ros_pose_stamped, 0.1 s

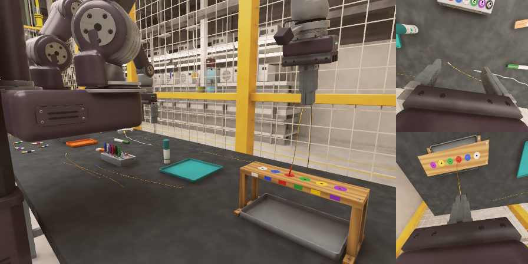R 363 -476 275, 17 -1 -99, 6 100 0, 0. L 455 243 158, 0 0 -100, 0 100 0, 94. Base. Camera -174 -625 295, 74 65 -19, 66 -75 -1
right_pose: {position: {x: 0.3631, y: -0.4763, z: 0.2751}, orientation: {x: 0.029, y: 0.996, z: -0.002, w: 0.084}}
right_gripper: {position: 0.0000}
left_pose: {position: {x: 0.4547, y: 0.2432, z: 0.1582}, orientation: {x: 0.000, y: -1.000, z: 0.000, w: 0.001}}
left_gripper: {position: 0.0940}
base: {forward: 0.0000, left: 0.0000, turn_left: 0.000}

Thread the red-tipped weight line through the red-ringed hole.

right_pose: {position: {x: 0.3636, y: -0.4760, z: 0.2720}, orientation: {x: 0.029, y: 0.996, z: -0.002, w: 0.083}}
right_gripper: {position: 0.0020}
left_pose: {position: {x: 0.4548, y: 0.2431, z: 0.1582}, orientation: {x: 0.000, y: -1.000, z: 0.000, w: 0.001}}
base: {forward: -0.0001, left: 0.0001, turn_left: 0.000}
